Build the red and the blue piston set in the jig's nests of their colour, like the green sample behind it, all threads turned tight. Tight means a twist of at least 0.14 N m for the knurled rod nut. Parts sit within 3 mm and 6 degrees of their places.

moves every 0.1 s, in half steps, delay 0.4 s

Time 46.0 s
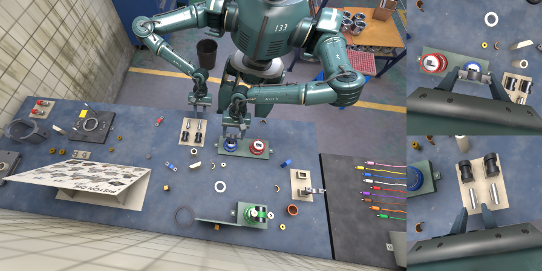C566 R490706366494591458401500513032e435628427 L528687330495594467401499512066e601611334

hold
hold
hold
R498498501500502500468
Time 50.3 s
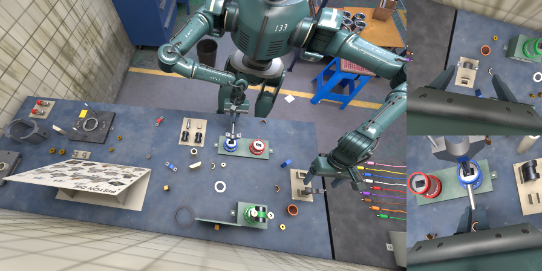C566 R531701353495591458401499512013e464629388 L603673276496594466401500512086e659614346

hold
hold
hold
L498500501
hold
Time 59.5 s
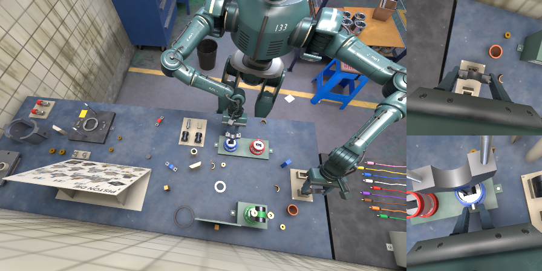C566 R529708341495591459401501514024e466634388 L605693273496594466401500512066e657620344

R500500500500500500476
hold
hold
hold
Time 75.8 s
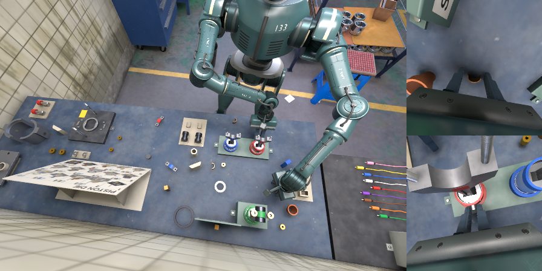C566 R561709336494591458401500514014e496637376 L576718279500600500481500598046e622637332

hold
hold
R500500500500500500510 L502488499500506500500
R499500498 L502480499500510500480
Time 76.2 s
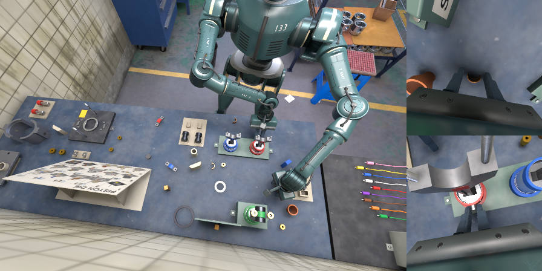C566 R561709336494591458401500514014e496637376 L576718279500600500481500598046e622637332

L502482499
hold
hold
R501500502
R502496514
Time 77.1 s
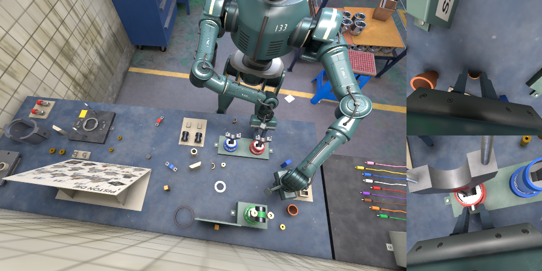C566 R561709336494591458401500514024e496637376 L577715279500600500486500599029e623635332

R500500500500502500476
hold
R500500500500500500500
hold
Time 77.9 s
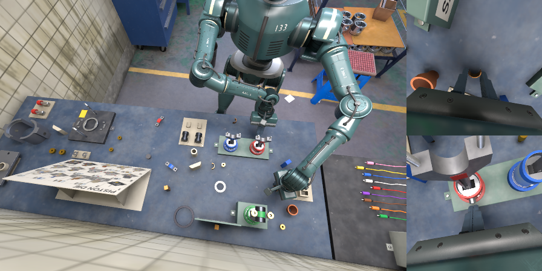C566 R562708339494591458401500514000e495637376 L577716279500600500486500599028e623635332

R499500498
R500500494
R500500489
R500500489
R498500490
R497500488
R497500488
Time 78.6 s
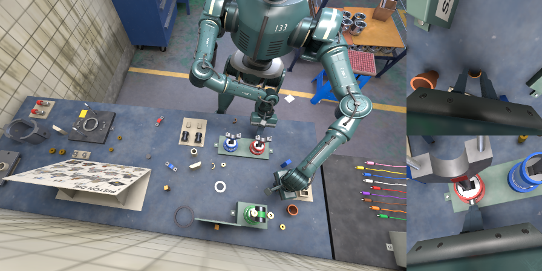C566 R562708338494591458401500514000e495637376 L577716279500600500486500599028e623635332

R499500487
hold
R500500500
R500500500500500500500
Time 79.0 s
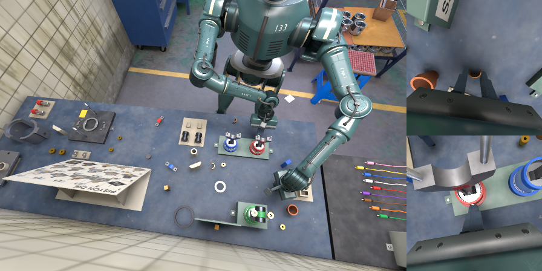C566 R561708336494591458401500514000e495637376 L577716279500600500486500599028e623635332

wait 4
R501500502 L500496500
R502496516 L500478500
R503488529 L500454500
R502464525 L500424500
R501444513 L500404500
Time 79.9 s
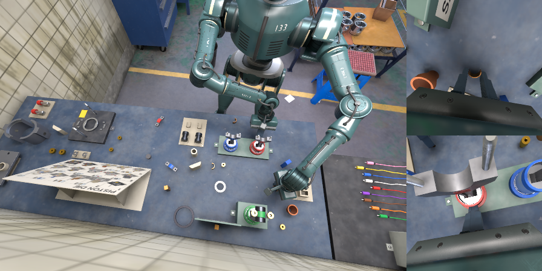C566 R561708335494591459401500514000e496637376 L577716279500600500486500599028e623635332

R500440500 L500412500
R500452494 L500438500e504466500
R500472494 L500470500
hold
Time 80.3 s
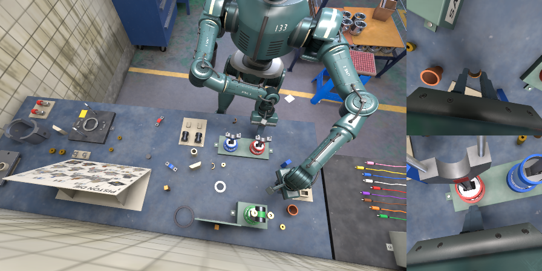C566 R562705339494591459401500514000e495636376 L577707279500600500486500599028e626631332

L500500500
hold
B500500501
B498500510
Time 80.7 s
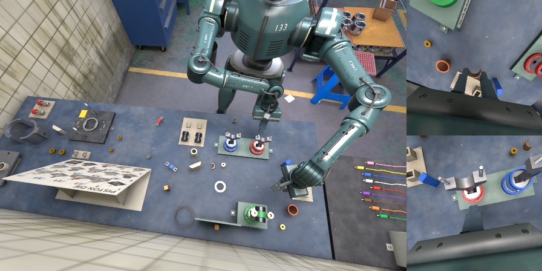C566 R562695339494591459401500514000e493631376 L577692279500600500486500599028e628624332

B495501527
B492502545
B489503558
B488503562
B489502559
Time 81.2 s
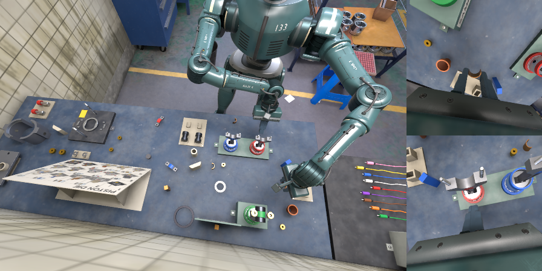C566 R564695339495591459401500512000e496631374 L580693279500600500484500599028e632624335

B491502548
B494501532
hold
hold
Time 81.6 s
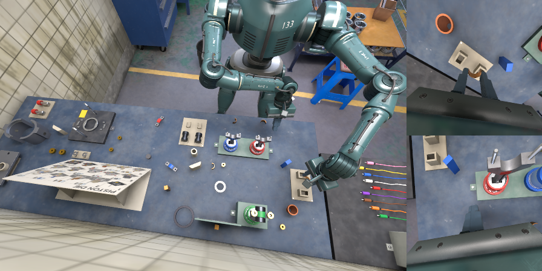C566 R581695343501591458400500498000e508631368 L606693286500600500470500595028e647624347

hold
hold
hold
R478500501
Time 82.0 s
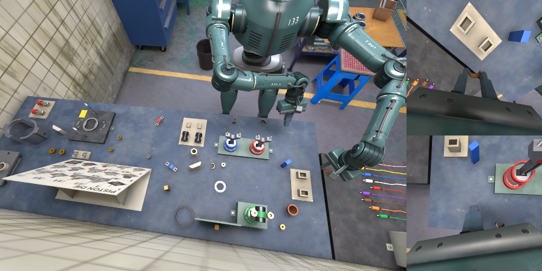C566 R593695348505591459401500488000e517631365 L623692294500600500460500592028e658624359

R452500500500500500540 L498498498
R415500499502504500540 L488484498498500500500
R391500500504506499540e398488509 L471468498494496501500
R375500500506508499537e383484519 L441458510484488502500
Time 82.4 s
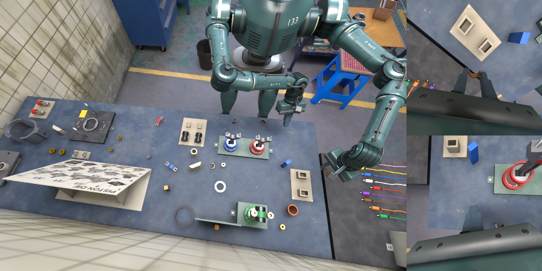C566 R592695347505591459401500488000e515631365 L622692293500600500461500592028e657624358

R369500500506508501500 L412454525470480506500
R367502501506508501500 L396454537457472511500
R367500501506510501500 L389454544448466517500
R367500501508510501500e385486565 L385458549444464521500e501468506
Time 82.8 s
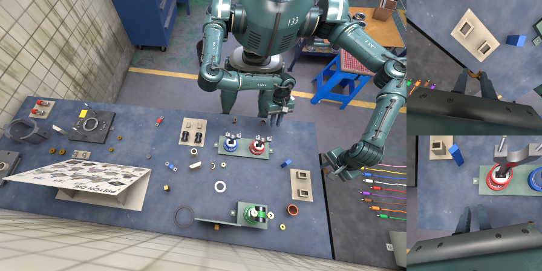C566 R576695347505591459400501490022e501630366 L620689293500600498460502592028e657622358

R367502501508510501500e392484574 L385460551445466525500e479474495
R367502501508510501500e400490583 L386462555445468529500
R367502501506510501500e409490590 L386462557444468533500
R367502501506510501500 L386464557444472537500
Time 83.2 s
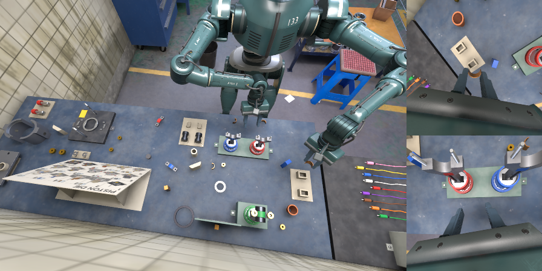C566 R549695347502593463400501496050e475628374 L599680300496595470443523579028e661616360

R367502501506510501500 L384466559444476539500
R367506501506510501500 L387472563447478541500
R367504501506510501500 L387474565445482545500e353552484
R371506500506508501500e466498581 L389484566445486547500e347556499
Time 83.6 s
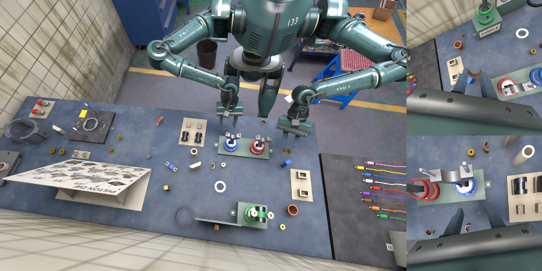C566 R521695348500595468400501503050e453625392 L576672311491574433421536550028e652612357

R381508501504506501500 L394498568447490545500
R407510502502504502500 L405524560457494540500e365574531
R438512502 L421550548466498531500
R470508500 L453556526478500519500e440572532
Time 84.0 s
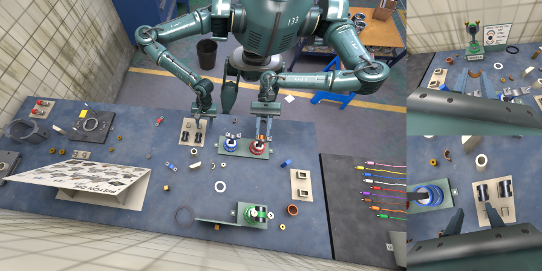C566 R493696348498596472401501511050e441625412 L552666324487539409406525524028e626621351

R492504499 L481550510e482560518
R500500498 L496532501498502502500e501536508
hold
hold
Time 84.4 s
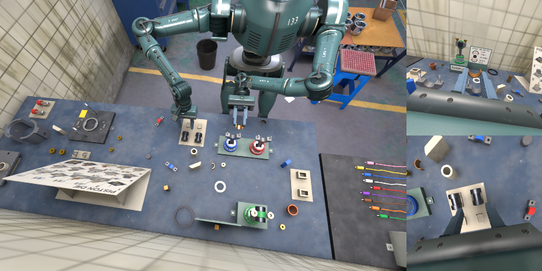C566 R473698348497597474401500514050e437626424 L532670336487505401401503514028e598636357

L502500500500500498500
R500504500 L502502498
R502518502 L499512492500498500500e506516501
R500536502500502502500 L498522488e513536504
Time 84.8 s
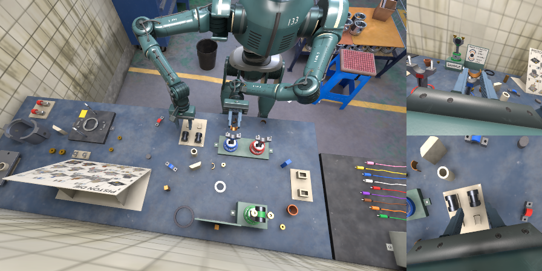C566 R472698348497596474401500513050e437626424 L529677338486500401401499514028e596644359

R500552502 L500528486502498500500e517542506
R502558500 L500526484502498500500e515542508
R500552502 L500520486e513536508
R500542502 L499514490e509522505
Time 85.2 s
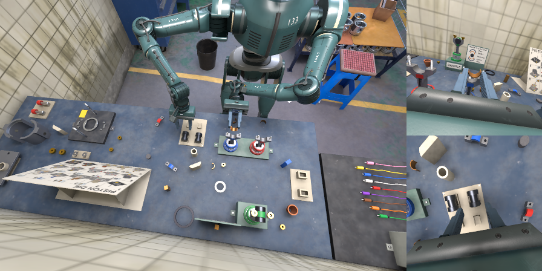C566 R472699348496596474401500513050e437626424 L529678337486500401401500514028e596645360

R500524500 L499508494e504510503
hold
hold
hold
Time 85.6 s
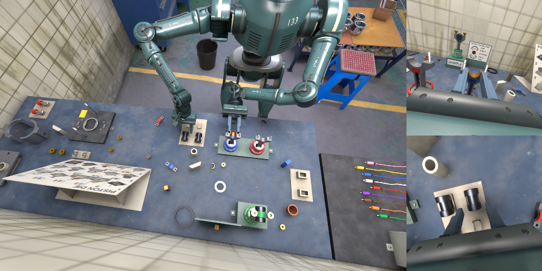C566 R472711348495597474401499514050e437629421 L529683334488501401401500512028e599654361

R500500500500500500472 L500500500500500500510
hold
hold
hold
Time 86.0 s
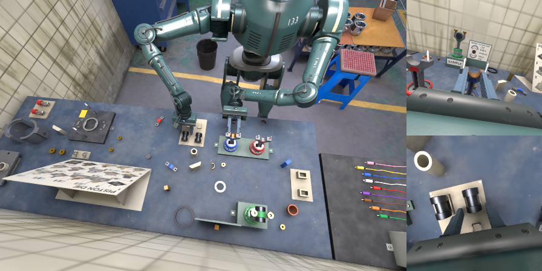C566 R472714348495596474401499515050e438630420 L529684333488501401401499512028e600655362

hold
hold
hold
hold
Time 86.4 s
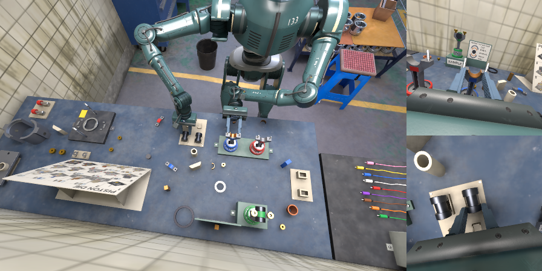C566 R472714348495596474401499515034e438630420 L529684333488501401401499512038e600655362

L500500502
L502500514e502512504
L501502526500500502500e505528509
L501502520e503524510
L501500508
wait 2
L500500500500500500476
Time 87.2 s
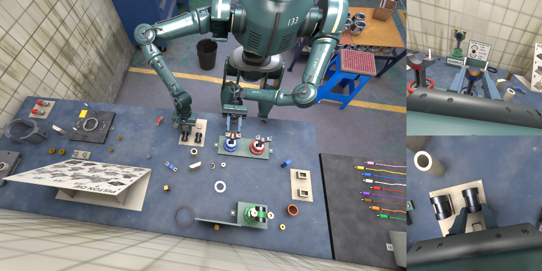C566 R472714348495596474401499515033e438630420 L529684336488501401401499512038e600658362

hold
hold
hold
hold
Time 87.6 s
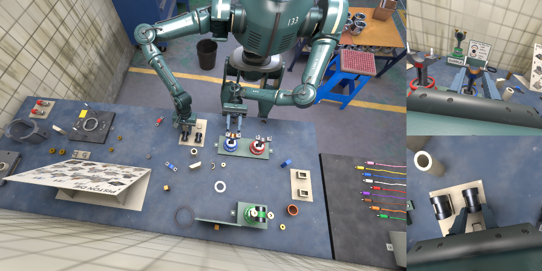C566 R472714348495596474401499515033e438630420 L529684337488501401401499512038e601659363

hold
hold
hold
L500500498
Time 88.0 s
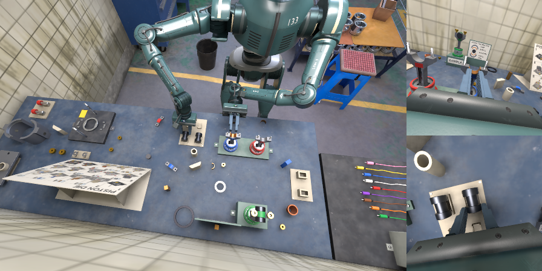C566 R472714348495596474401499515033e438630420 L529684337488501401401499512014e601659363

L499502494
L498506488e506512503
L498506482e511516505
L498502482e510512503
L498500488
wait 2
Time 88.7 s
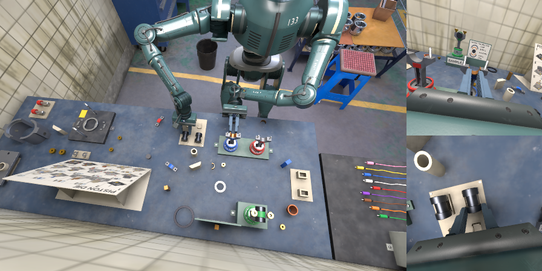C566 R472714348495596474401499515033e438630420 L529685335488501401401498512014e602661363

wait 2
L502496518
L506496535504500499500e505518507
L516502546522500501500e521530509
L528510545547498502532
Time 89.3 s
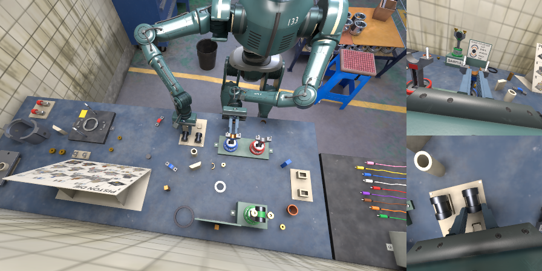C566 R472714348495596474401499515033e438630420 L529685333488501401401498512014e602661364

L538518542573496503500
L543524539589492503500e545528506
L547528538595490504500e540530511
L547526540595488502500e531532518
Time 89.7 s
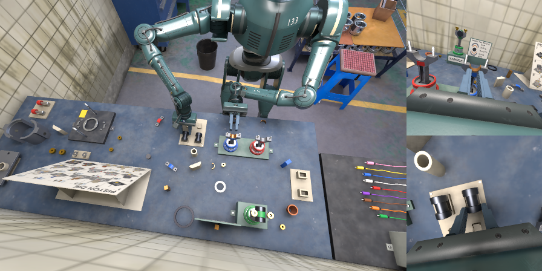C566 R472714348495596474401499514033e438630420 L530685339488507401401498512014e604665365

L549524538593486498500e524522513
L547518536588486497500e523494491
L553516540584484495500e537476477
L566514544582484494500e552476479
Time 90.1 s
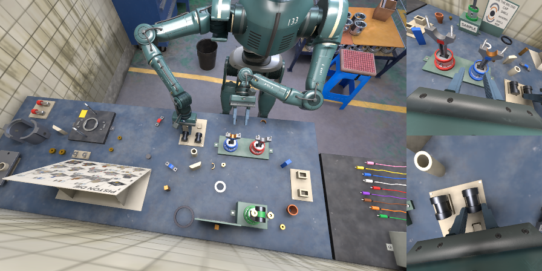C566 R472714348495596474401499515033e438630420 L539689348491561422401490504046e613671366

L584516544558488495500e582474482
L600522540526496497500e615462483
L593526533e610460490
L568526524502500500500e580468498
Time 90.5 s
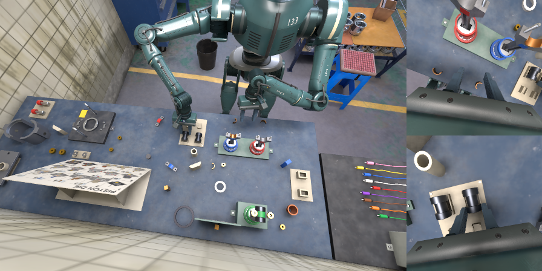C566 R472714348495596474401499514033e438630420 L551694357498598481401495486046e623670365

L536520512e544482500
L513510504
hold
hold
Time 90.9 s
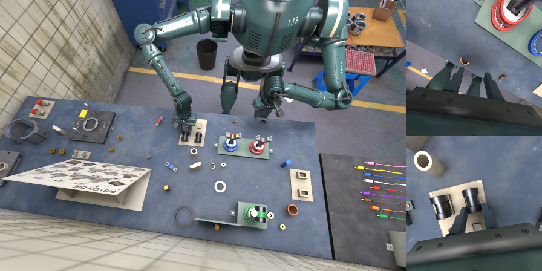C566 R472714348495596474401499515033e438630420 L568698364500600499401500483046e640664363

hold
hold
hold
L500502498
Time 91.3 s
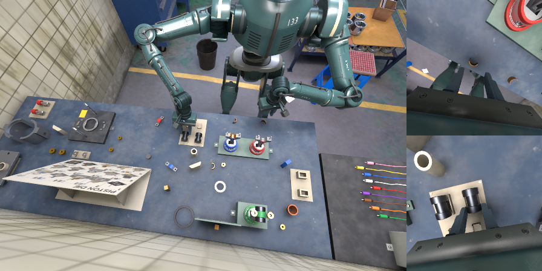C566 R472714348495596474401499515033e438630420 L573700366500600500402500483046e646662363

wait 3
L502514498500520500500e507480493
L505532495500540500500e513474492
L507546493502552500500e514486498
L505554495502552500500
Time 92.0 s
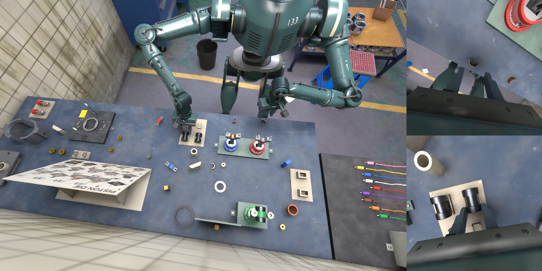C566 R472714348495596474401499515033e438630420 L573700366500600500402500483046e646662363

L504554498500534500500
L502548500
L502528500
hold
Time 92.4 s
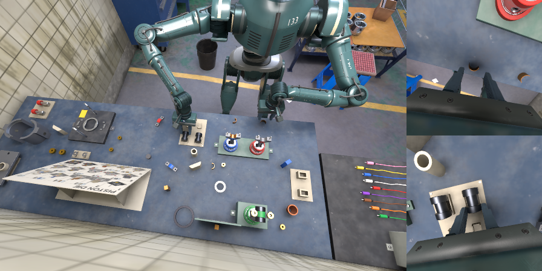C566 R472714348495596474401499515033e438630420 L573709364500600500401500516046e648659362

hold
hold
hold
hold
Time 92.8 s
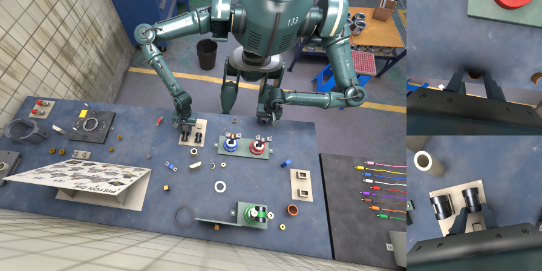C566 R472714348495596474401499515033e438630420 L574716364500600500402500521046e649662364

L500504500
L500508500
L500510500
L498510500
L498510500
L500508500
L500508500
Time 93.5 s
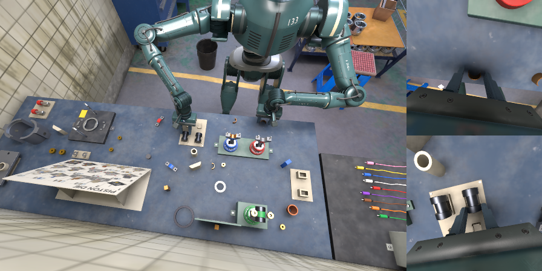C566 R472714348495596474401499515033e438630420 L574716364500600500402500521046e649662364

L500500500
hold
hold
hold
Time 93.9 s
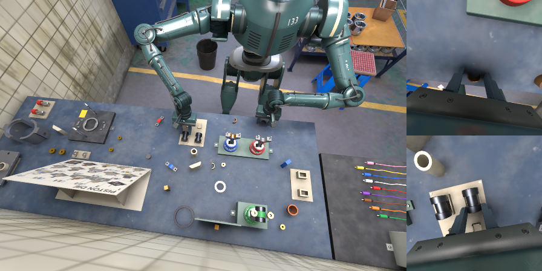C566 R472714348495596474401499515033e438630420 L574718364500600500402500521046e649663364

hold
hold
L500498500
L500488500500504500500
L500480500502506500480
L500484498502506500500
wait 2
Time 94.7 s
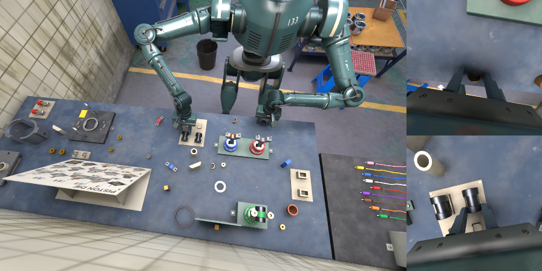C566 R472714348495596474401499515033e438630420 L574718364500600500402500521046e649663364

hold
hold
R500480500
R504458499
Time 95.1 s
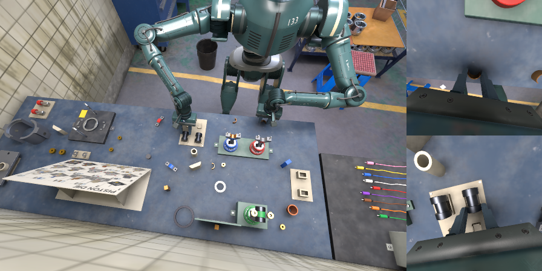C566 R472714348495596474401499515033e438630420 L574715364500600501403500525029e649662364

R521434493
R545420490
R568414483
R584414481
R594418480e528466434
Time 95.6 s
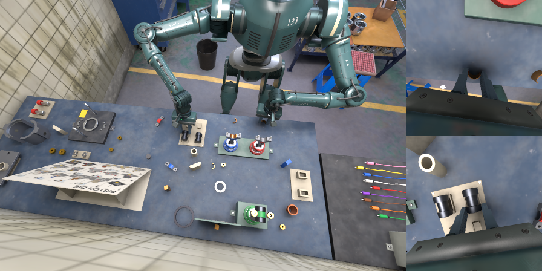C566 R472708348495597474401499515033e437628421 L574715364500600501403500524029e649662364

R598420480e533462429
R600424479e541462426
R602428479e551466423
R604436477e561464422
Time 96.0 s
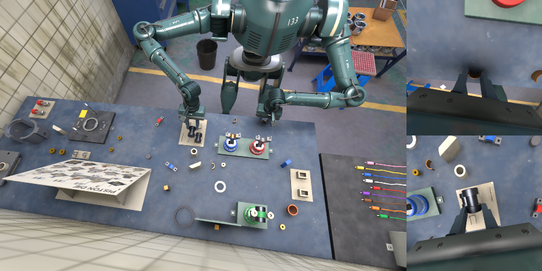C566 R487691345495597474401499514033e441623411 L574715364500600501403500524028e649662364

R604444477e569462425
R596466480
R581492484
R551518491
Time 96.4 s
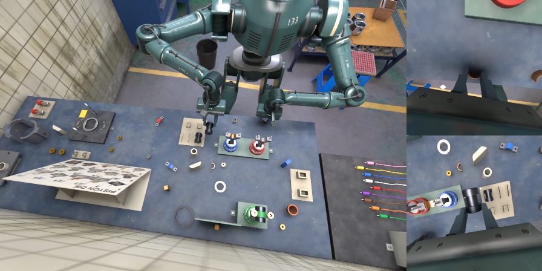C566 R506677341495597475401499514033e448617399 L574715364500600501403500524028e649662364

R526530495
R508524499
R502508500
hold
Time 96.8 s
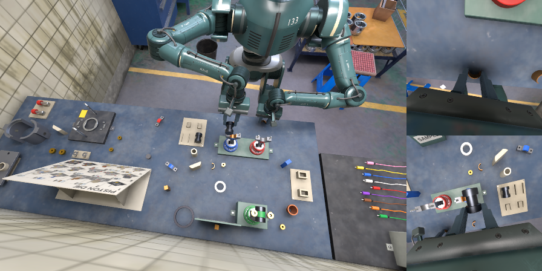C566 R526670337495597475401499514033e462612385 L574715364500600501403500524028e649662364

hold
R500500500
R500504500
R500508498500498500500
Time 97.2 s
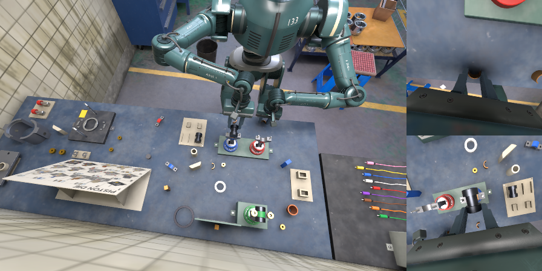C566 R529674337495597475401499514033e465614382 L574715364500600501403500524028e649662364

R500510498
R500510498
R500510500
R502510500
R502510500
